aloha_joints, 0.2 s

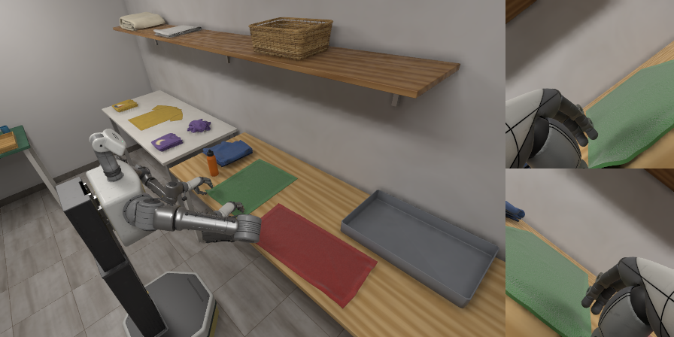R joints 62 53 -118 130 -30 -90 124, 517 -144 37, 54 6 -84, 83 10 54, 37, tips 14 24 134, 25 77 135, 7 78 135, -12 78 132. L joints 22 48 -73 130 -37 -80 90, 507 150 36, 55 -2 -84, -84 2 -55, 37, tips 14 -24 134, 25 -77 135, 6 -77 136, -11 -78 132. Torso joints 692. Base. Camera -20 -1131 1131, 46 67 -58, 78 -62 -9
[0.386, 0.836, -1.278, 2.263, -0.651, -1.395, 1.563, 0.36, 0.014, -0.024, 0.134, 0.025, -0.077, 0.135, 0.006, -0.077, 0.136, -0.011, -0.078, 0.132, 1.085, 0.930, -2.064, 2.269, -0.524, -1.570, 2.157, 0.36, 0.014, 0.024, 0.134, 0.025, 0.077, 0.135, 0.007, 0.078, 0.135, -0.012, 0.078, 0.132, 0.692, 0.000, 0.000, 0.000]

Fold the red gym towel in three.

[0.391, 0.855, -1.277, 2.358, -0.550, -1.458, 1.504, 0.41, 0.014, -0.021, 0.134, 0.025, -0.080, 0.135, 0.006, -0.080, 0.136, -0.011, -0.081, 0.131, 1.105, 0.965, -2.066, 2.358, -0.451, -1.562, 2.123, 0.41, 0.014, 0.021, 0.134, 0.025, 0.080, 0.135, 0.007, 0.079, 0.135, -0.012, 0.081, 0.132, 0.693, 0.000, 0.000, 0.000]
